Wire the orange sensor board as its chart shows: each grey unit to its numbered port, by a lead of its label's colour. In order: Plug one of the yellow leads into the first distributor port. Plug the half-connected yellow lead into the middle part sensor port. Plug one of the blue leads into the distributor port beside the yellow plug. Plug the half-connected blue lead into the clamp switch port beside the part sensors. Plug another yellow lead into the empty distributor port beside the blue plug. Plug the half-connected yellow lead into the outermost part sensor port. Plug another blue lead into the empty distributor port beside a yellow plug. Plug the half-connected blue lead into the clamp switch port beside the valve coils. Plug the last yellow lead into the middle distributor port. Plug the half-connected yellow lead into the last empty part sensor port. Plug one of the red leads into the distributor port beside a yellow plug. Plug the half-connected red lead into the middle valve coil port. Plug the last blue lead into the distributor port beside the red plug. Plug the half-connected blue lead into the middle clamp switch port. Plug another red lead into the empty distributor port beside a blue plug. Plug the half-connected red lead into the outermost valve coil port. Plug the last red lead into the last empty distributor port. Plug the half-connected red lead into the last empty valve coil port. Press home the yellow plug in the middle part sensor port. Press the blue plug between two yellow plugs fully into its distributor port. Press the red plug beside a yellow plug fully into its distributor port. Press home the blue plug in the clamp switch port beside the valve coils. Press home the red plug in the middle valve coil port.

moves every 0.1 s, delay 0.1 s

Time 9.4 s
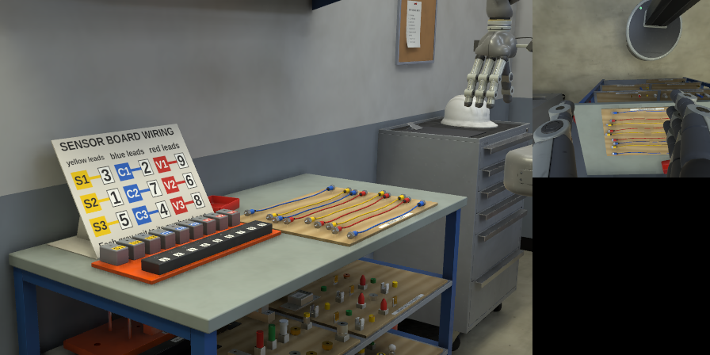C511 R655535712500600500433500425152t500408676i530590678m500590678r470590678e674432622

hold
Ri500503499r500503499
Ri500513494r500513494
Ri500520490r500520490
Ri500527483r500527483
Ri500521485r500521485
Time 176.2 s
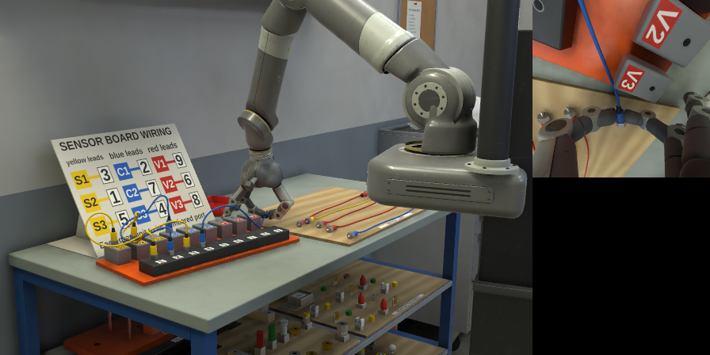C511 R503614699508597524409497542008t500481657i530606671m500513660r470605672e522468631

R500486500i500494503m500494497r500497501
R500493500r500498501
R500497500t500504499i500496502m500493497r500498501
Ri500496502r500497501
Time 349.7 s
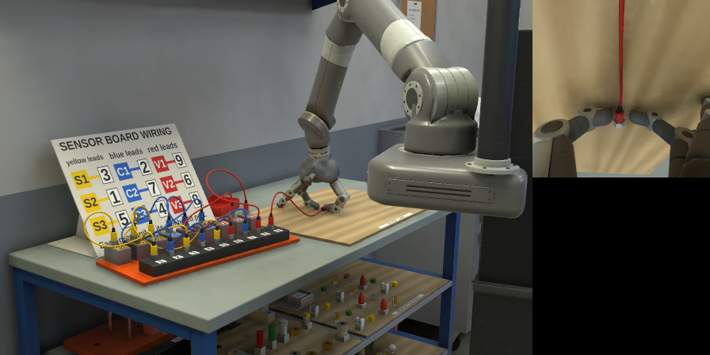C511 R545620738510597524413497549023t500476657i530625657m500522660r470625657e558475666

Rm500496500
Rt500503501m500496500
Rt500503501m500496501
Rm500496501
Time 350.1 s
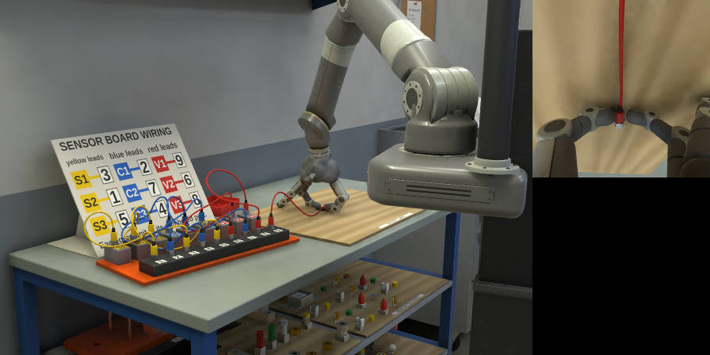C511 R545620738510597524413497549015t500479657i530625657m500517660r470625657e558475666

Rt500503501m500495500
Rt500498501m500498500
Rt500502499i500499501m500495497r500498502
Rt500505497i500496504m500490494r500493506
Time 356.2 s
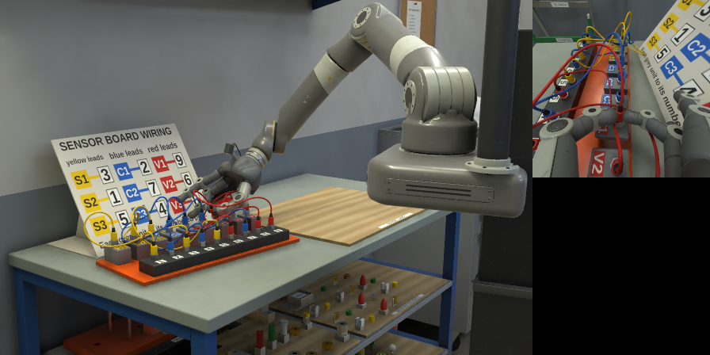C511 R468604670443560444430500572007t500482658i530595676m500512660r470594676e569491677

R503503503t500507497m500490495
R505502504t500507496m500488494
R507503505t500508496m500487493
R507504505t500509495m500485492
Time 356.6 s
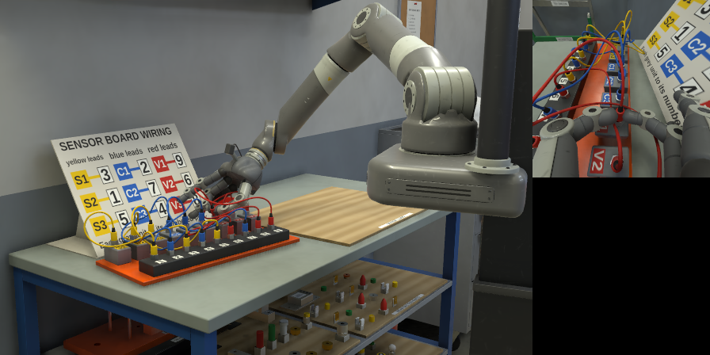C511 R469605670443561444430500572006t500482658i530595676m500512660r470595676e569492677

R507504505t500510495m500484491
R506505504t500510494
R504505503
hold
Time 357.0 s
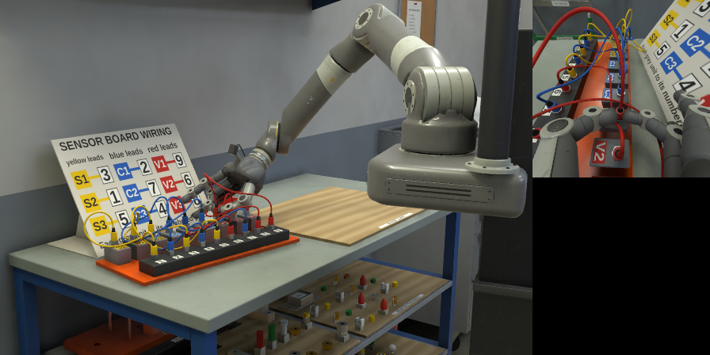C511 R471605672443560444430500572006t500483658i530595676m500512661r470595676e570492678

hold
hold
R501504501
R500505501
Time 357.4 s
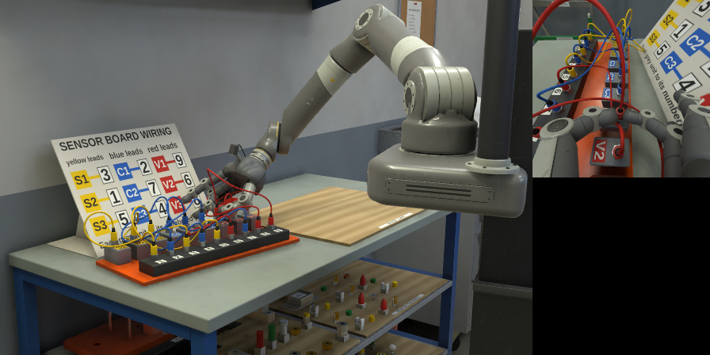C511 R471605672443560444430500572006t500483658i530595676m500512661r470595676e571492678

R500506501
R500508500
R500510500
R500512500
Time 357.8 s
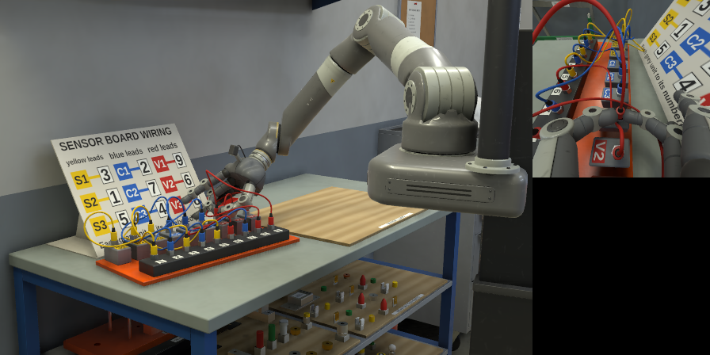C511 R471606672443560444430500572006t500483658i530595676m500512661r470595676e570493678

R500512499
R499513499
hold
hold
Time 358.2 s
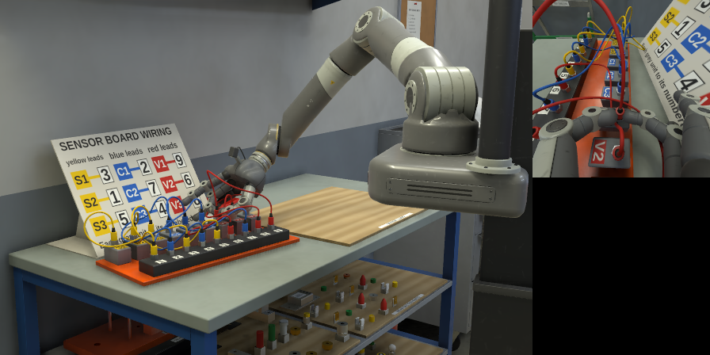C511 R471607672443560444430500572007t500482657i530595676m500512660r470595676e570494678

R500509500
R500504500
R500501500
R500499500
hold
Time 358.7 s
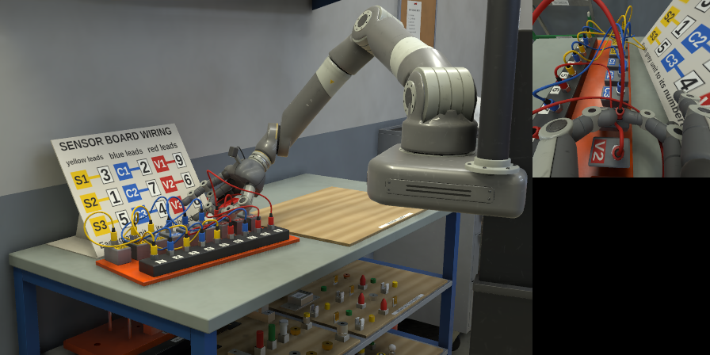C511 R471607672443561444430500572007t500482657i530595676m500512660r470595676e570493678

Rt500509496m500486492
Ri500499500m500487493r500499500
Rt500507497m500489494
Rt500508496i500500499m500488493
Rt500504497i500508496m500494495r500508496
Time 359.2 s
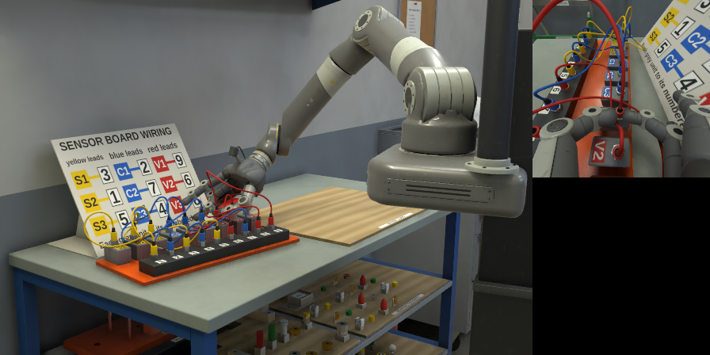C511 R471606672443560444430500572006t500482658i530593677m500512661r470594676e570493678

Rt500498499i500517491m500503498r500520489
Rt500493500i500524486m500510499r500524486
Rt500493501m500511501r500520487
Rt500494500i500513490r500513490
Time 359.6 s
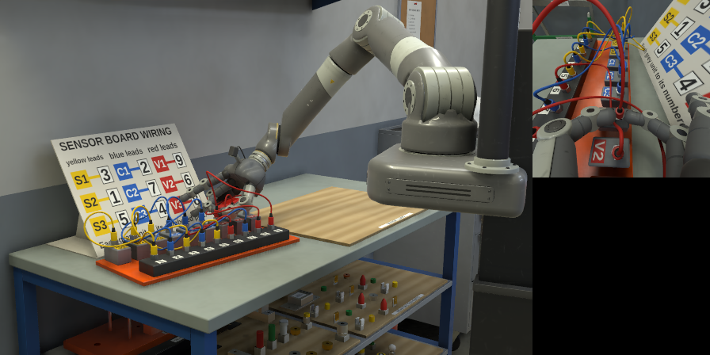C511 R471606672443560444430500572016t500479658i530614665m500517659r470615665e570493678

Rt500497500i500508493
Rt500499500m500501500
R501499500r500503497
R503492503r500503497
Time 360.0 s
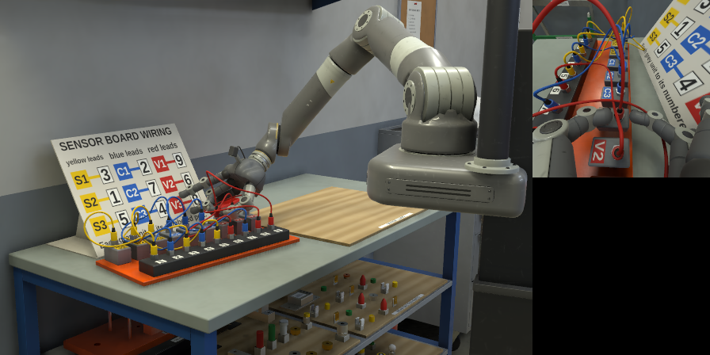C511 R471606672443560444430500572025t500475658i530624657m500523660r470622659e570493678

R506483507
R507474511
R505469515501500499500
R497467522504500497500
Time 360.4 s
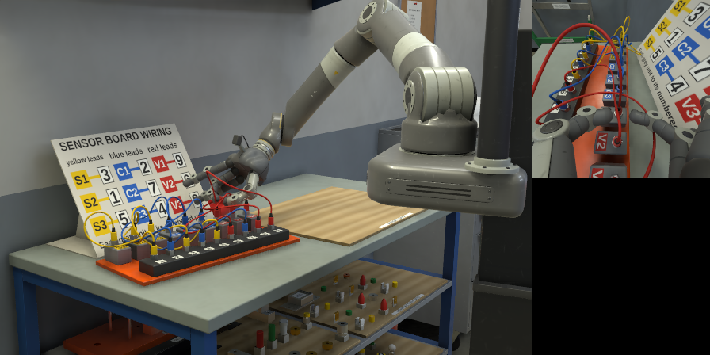C511 R473598676443560445431500572025t500475658i530624657m500522660r470622659e573488677

R491466527507500493500e487476486
R497467528513500486500e481465476
R508470525519499479500e473453463
R511467517524499476500e466449451
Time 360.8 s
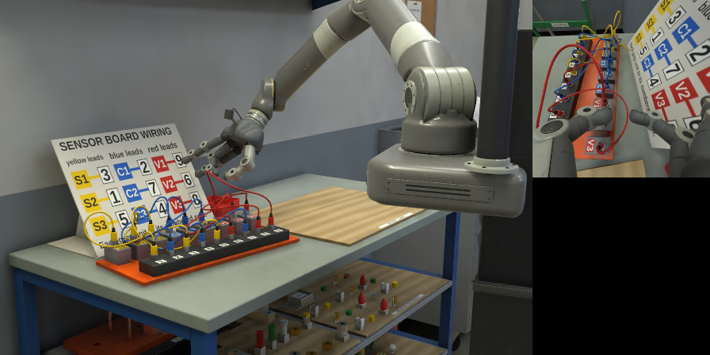C511 R473584688453576455431500572025t500475658i530624657m500523660r470622659e568476669

R507464509525499475500e464452444
R498460496523497478500
R487458481519496482500
R477465468515493487500
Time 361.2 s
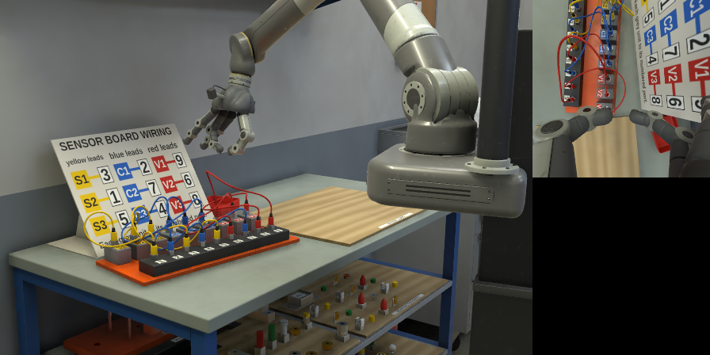C511 R475568690483597484429499570025t500475658i530624657m500523660r470622659e555456647

R469475458511489491500
R464489454508486493500
R462499453506485496500
R461508453504484498500
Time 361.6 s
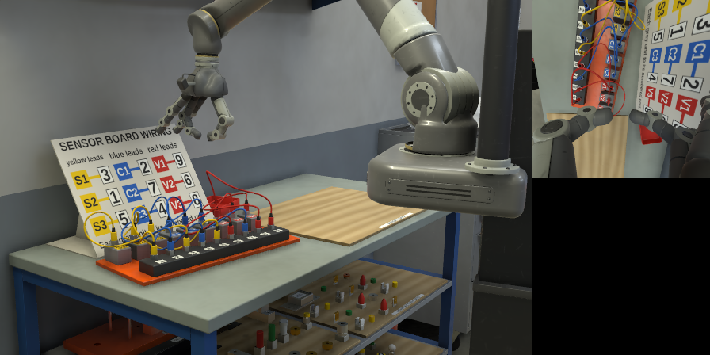C511 R461559672496600498418498557025t500475658i530624657m500523660r470622659e545450631

R462512453503482499500
R463514454503482499500
R464516456503482500500
R465516457502481501500e478515494
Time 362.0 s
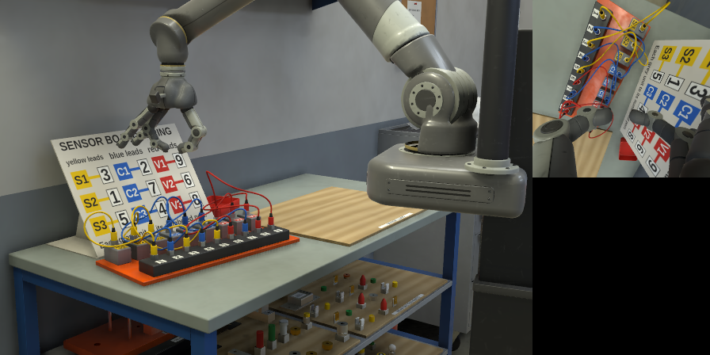C511 R445564652498600502406498534025t500475658i530624657m500523660r470622659e533453625

R467518458501479501500
R473522462500476502500
R479526467498474502500
R486531477498478502500
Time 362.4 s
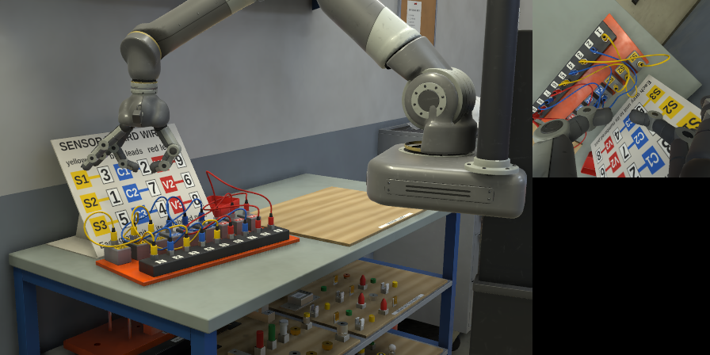C511 R431573634496600502400496500025t500475658i530624657m500523660r470622659e523461623

R492534488498485502500
R497528495499492501500
R499518499
R500510500500499501500
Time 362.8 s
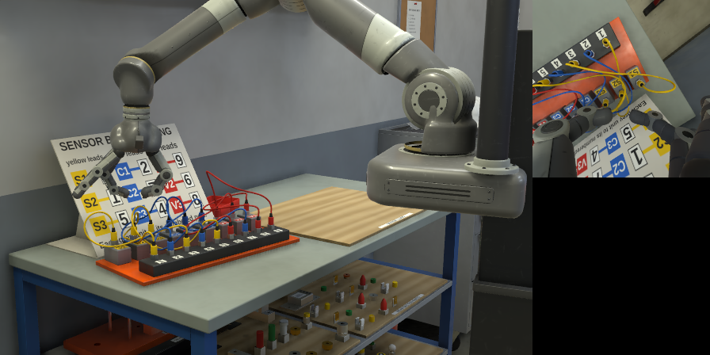C511 R428586629495600499402495480025t500475658i530624657m500523660r470622659e518468625

R500507500
hold
hold
R500500500
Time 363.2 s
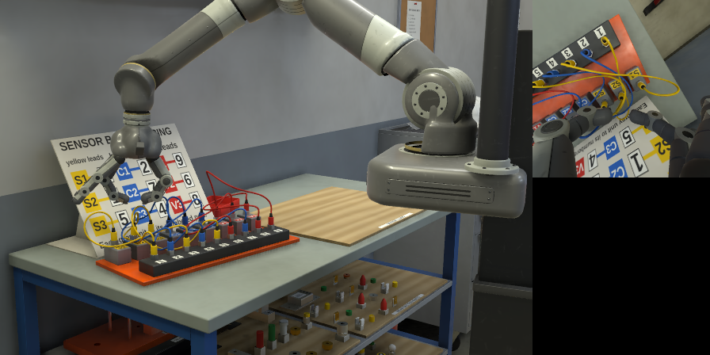C511 R428589629495600499402494479025t500475658i530624657m500523660r470622659e517470625

hold
hold
R501508500
R501516500
R500520500
